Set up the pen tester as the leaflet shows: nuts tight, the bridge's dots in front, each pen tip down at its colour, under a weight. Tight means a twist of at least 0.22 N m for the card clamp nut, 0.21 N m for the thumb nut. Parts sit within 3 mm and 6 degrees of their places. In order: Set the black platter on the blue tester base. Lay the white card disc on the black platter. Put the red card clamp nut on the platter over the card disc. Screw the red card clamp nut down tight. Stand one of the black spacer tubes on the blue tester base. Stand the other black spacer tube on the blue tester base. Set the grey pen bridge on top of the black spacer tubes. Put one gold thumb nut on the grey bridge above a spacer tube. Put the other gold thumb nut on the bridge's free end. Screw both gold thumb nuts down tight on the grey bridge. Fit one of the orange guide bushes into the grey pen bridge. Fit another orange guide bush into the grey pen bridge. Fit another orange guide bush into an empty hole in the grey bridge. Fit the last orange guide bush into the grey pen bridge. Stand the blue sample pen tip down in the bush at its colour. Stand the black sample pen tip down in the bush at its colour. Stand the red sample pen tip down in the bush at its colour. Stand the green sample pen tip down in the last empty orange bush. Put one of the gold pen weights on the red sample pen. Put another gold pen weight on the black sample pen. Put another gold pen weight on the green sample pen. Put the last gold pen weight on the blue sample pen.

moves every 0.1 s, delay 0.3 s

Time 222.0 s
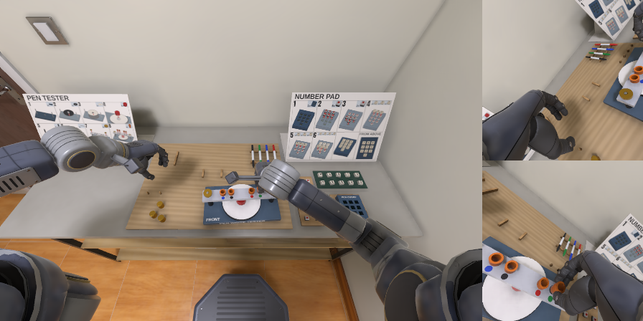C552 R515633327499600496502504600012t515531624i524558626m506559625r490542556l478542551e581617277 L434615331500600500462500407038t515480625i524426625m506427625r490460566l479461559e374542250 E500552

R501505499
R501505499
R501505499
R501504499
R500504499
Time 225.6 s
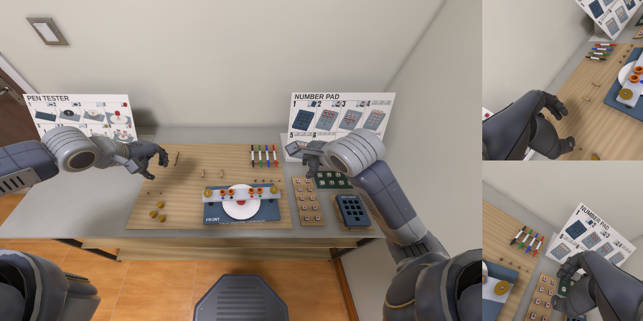C552 R552613331500600499517500599031t515523625i524570625m506570625r490540566l479539560e597610270 L434615331500600500462500407038t515480625i524426625m506427625r490460566l479461559e373542250 E500552

hold
hold
hold
hold
hold
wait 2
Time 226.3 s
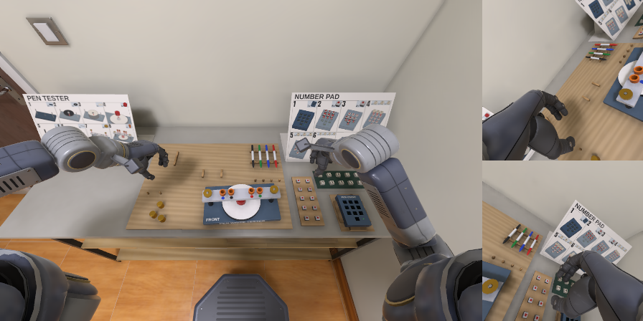C552 R556612331500600499517501599031t515523625i524570625m506570625r490540566l479539560e599610268 L434615331500600500462500407038t515480625i524426625m506427625r490460566l479461559e373542250 E500552

R500499499
Le498510499
Le497515498
R500500499
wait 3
B500500503
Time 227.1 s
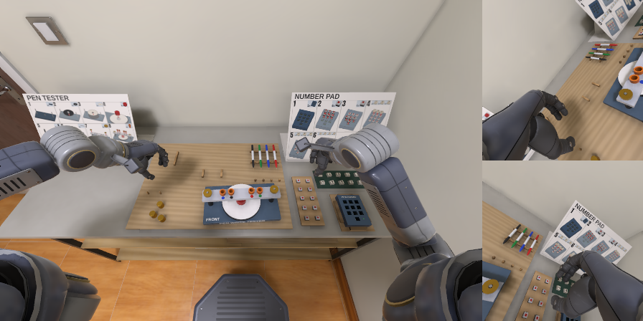C552 R556611332501600499517501599031t515523625i524570625m506570625r490540566l479539560e599610268 L434615331500600500462500407038t515480625i524426625m506427625r490460566l479461559e373546250 E500552

B500500513
B500500528
B500500542
B500500553
B500500562
B500500568
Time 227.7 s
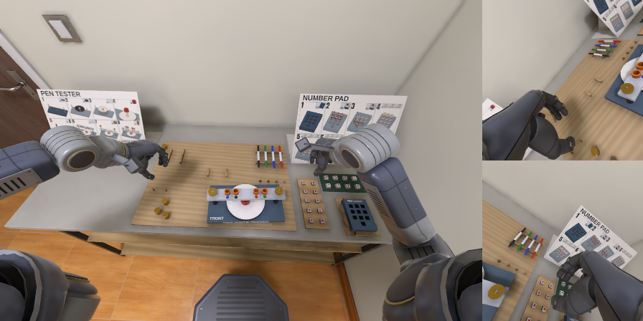C552 R556611331500600499517501599031t515523625i524570625m506570625r490540566l479539560e599610266 L434615331500600500462500407038t515480625i524426625m506427625r490460566l479461559e373546252 E500552

B500500572
B500500572
B500500569
B500500562
B500500553
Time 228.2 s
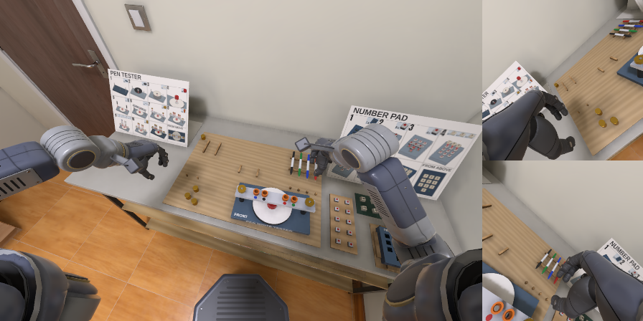C552 R556611331501600499517501599031t515523625i524570625m506570625r490540566l479539560e600610265 L434615331500600500462500407038t515480625i524426625m506427625r490460566l479461559e373546253 E500552

B500500542
B500500529
B500500514
hold
hold
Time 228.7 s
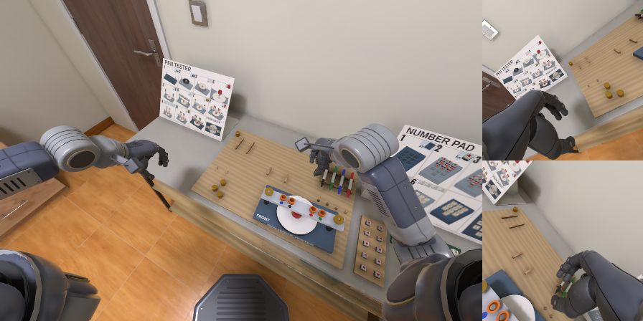C552 R556611332501600499517501599031t515523625i524570625m506570625r490540566l479539560e599610267 L434615331501600500462500407038t515480625i524426625m506427625r490460566l479461559e373546251 E500552

hold
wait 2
R500500499 L500500499
R500505499e500506500 L500505499e500506501
R501514499e500514501 L501513499e500514501
R501521499e500521500 L501521499e500521501
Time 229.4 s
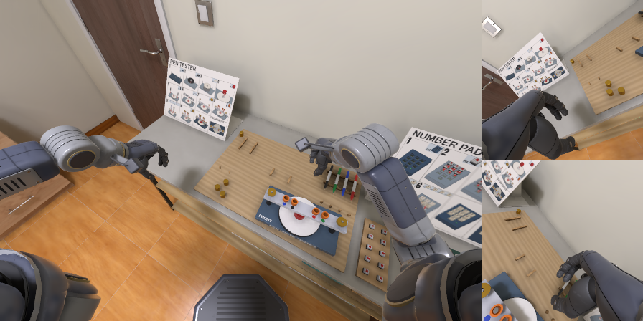C552 R556611332501600499517501599031t515523625i524570625m506570625r490540566l479539560e599610268 L434615331500600500462500407038t515480625i524426625m506427625r490460566l479461559e373546250 E500552

R500525499e499524497 L501525499e500525502
R500525499e498523496 L500525499e500525502
R500522499e499521498 L500522499e500522501
R501519499e500519501 L500518499e500519501
R501519499e500520501 L501518499e500520501
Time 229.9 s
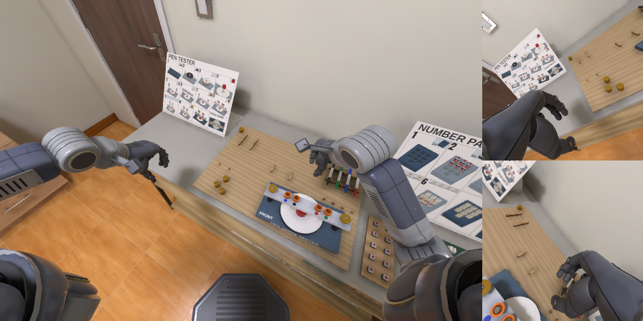C552 R556612332501600499517501599031t515523625i524570625m506570625r490540566l479539560e598612267 L434616331500600500462500407038t515480625i524426625m506427625r490460566l479461559e373548250 E500552

R501516499e501518504 L501516499e500519500
R500509499e502512507 L501510499e501513500
hold
hold
hold
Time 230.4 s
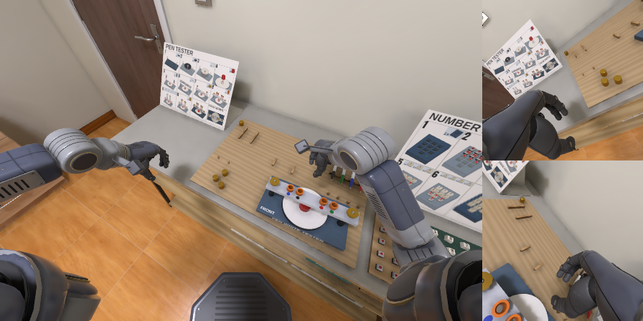C552 R556612332501600499517501599031t515523625i524570625m506570625r490540566l479539560e598611267 L434616331500600500462500407038t515480625i524426625m506427625r490460566l479461559e373547250 E500552

L500500499
hold
R506502502500502500500t500506500i500495500m500495500
R515506506500504500500
R525509510501511499500i500495500m500495500
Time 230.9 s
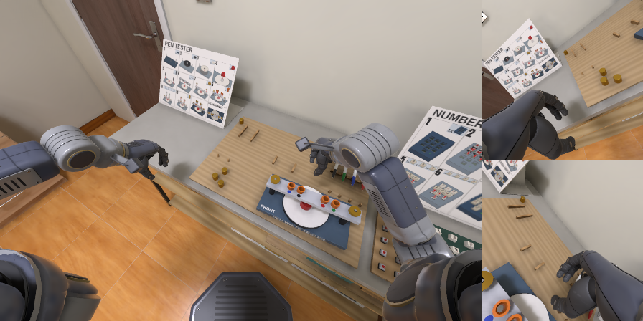C552 R556611332501600499517500599031t515523625i524570625m506570625r490540566l479539560e599610269 L434615331500600500462500407038t515480625i524426625m506427625r490460566l479461559e373546250 E500552

R532510513501523498500t500505498i499497499m500498499l500500499
R533511514501531497500t500500499i500499500m501500500
R530511514502533497500t500499500m500500501e496498511
R528510512502534496500t500499501e496496514
R527508511502534496500t500500501m500499500e494496517
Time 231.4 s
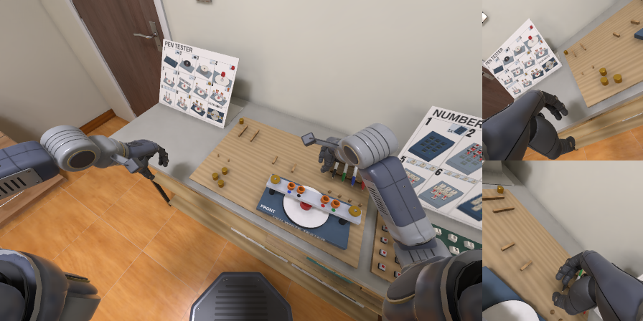C552 R566615336502600500535500594019t515530624i524564625m506564625r490540566l479539560e598611266 L434615331500600500462500407038t515480625i524426625m506427625r490460566l479461559e373546250 E500552

R522507510502531497500e502487519
R517506509502525498500e525460521
R516505507501521497500e534444521
R518505505501523498500e525445521
R520506508501528498500e512449524
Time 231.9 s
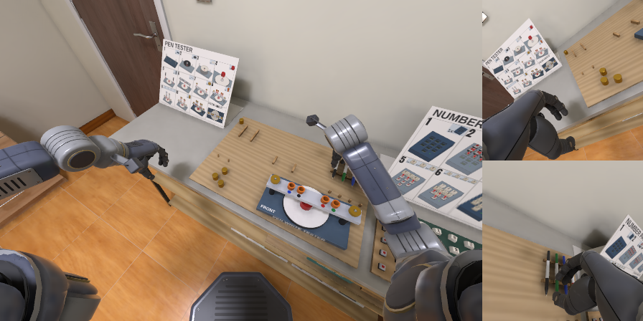C552 R581620343507600500583494555019t515530625i524564626m506564625r490540566l479539559e597608274 L434615331500600500462500407038t515480625i524426625m506427625r490460566l479461559e373546250 E500552

R524507511501532497500e501455527
R527508512502534497500e493466526
R528509512502534497500e488476524
R530510513502533497500e483480525
R532510514502530498500e481487522
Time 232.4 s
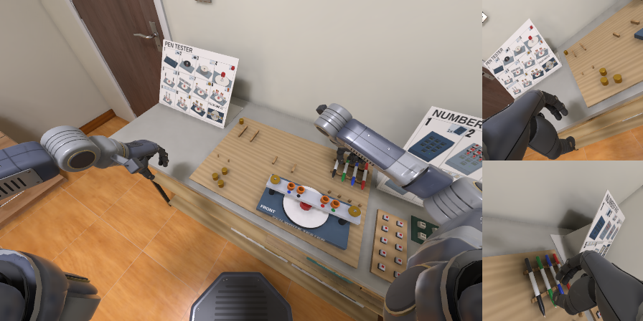C552 R592624348512599496599488510019t515530625i524564626m507564625r490540566l479539559e607580286 L434615331500600500462500407038t515480625i524426625m506427625r490460566l479461559e373546250 E500552

R531509513502522498500
R526510511501513498500
R518509507
R511507503500501500500
hold
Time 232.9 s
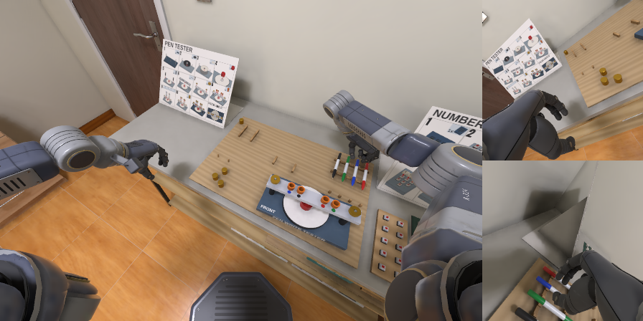C552 R606629354513599493589485457019t515530625i524564626m507564625r490540566l479539559e599572298 L434615331500600500462500407038t515480625i524426625m506427625r490460566l479461559e373546250 E500552

hold
hold
hold
R499509501
R499517502
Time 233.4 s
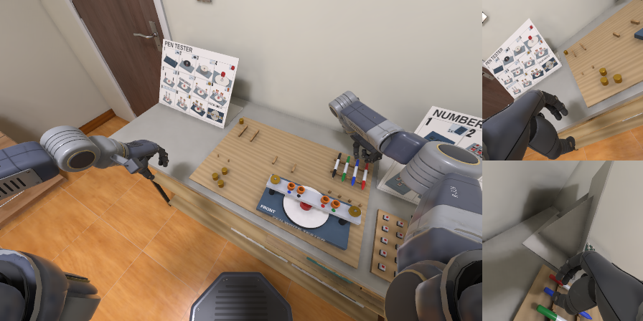C552 R613633357513599492585484450019t515530625i524564626m507564625r490540566l479539559e596573300 L434615331500600500462500407038t515480625i524426625m506427625r490460566l479461559e373546250 E500552

R499517501
R499513499
R500507498
hold
hold
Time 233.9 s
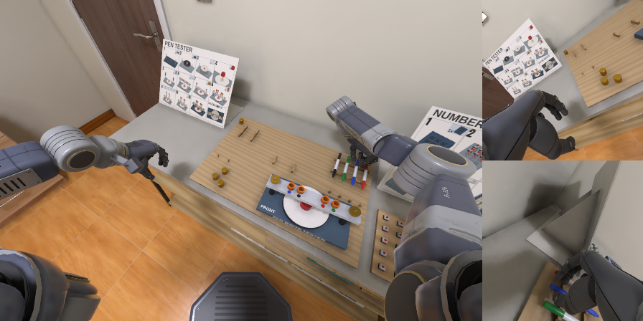C552 R613638358514599491585484450019t515530625i524564626m507564625r490540566l479539559e594576301 L434615331500600500462500407038t515480625i524426625m506427625r490460566l479461559e373546249 E500552

hold
Rt500505500i500495500m500495500
hold
Rt500506500i500494500m500495500
Rt500505500i500494500m500494500
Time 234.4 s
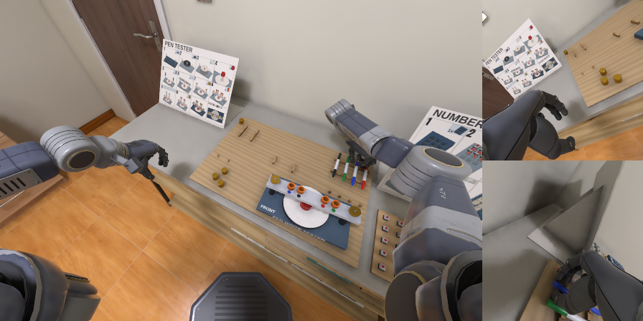C552 R613640358514599492585484451018t515530625i524564626m507563625r490540566l479539559e594577301 L434615331500600500462500407038t515480625i524426625m506427625r490460566l479461559e373546250 E500552

R500500499t500505500i500494500m500497500
Rt500504499i499498499m500498499
Rt501509496i499497498m499497497r500501499l500500499
Rt502514495i498495498m499494497r500500497l501500497
R500498499t502514495i499494498m499493497
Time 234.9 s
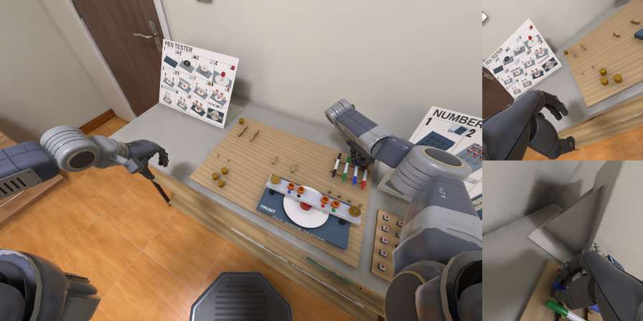C552 R613640358514599492585484450007t515535626i525556626m507558626r490540566l479539559e594577301 L434615331500600500462500407038t515480625i524426625m506427625r490460566l479461559e373546250 E500552

R500495499r500500497l501501497
R500492499i499493497r500500497
R500490499r500500497l500500498
R496486497501499500500r500500497l500500498
R490481493502499501500e511489495
